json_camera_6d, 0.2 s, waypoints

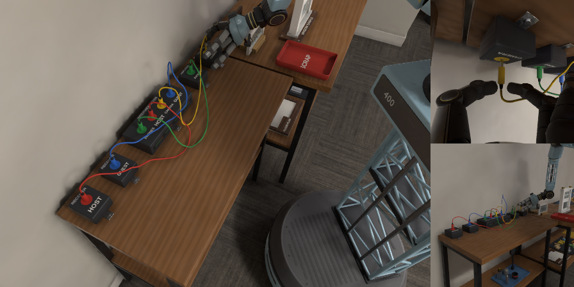R -34 -396 1230, -89 30 35, 4 81 -59, 17, tips 0 -21 157, 30 124 158, 0 19 159, -30 123 158. Base. Camera 856, 0 -59 -81
{"arm": {"position": [-0.034, -0.396, 1.230], "rotation": [0.458, 0.507, 0.730, 0.040, 0.809, -0.587], "gripper": 0.017, "thumb": [0.000, -0.021, 0.157], "index": [0.030, 0.124, 0.158], "middle": [0.000, 0.019, 0.159], "ring": [-0.030, 0.123, 0.158]}, "base": [0.000, 0.000, 0.000]}

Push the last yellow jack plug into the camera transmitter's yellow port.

{"arm": {"position": [-0.039, -0.399, 1.225], "rotation": [0.459, 0.507, 0.730, 0.040, 0.808, -0.587], "gripper": 0.015, "thumb": [0.000, -0.020, 0.158], "index": [0.030, 0.125, 0.158], "middle": [0.000, 0.018, 0.160], "ring": [-0.030, 0.125, 0.157]}, "base": [0.000, 0.000, 0.000]}
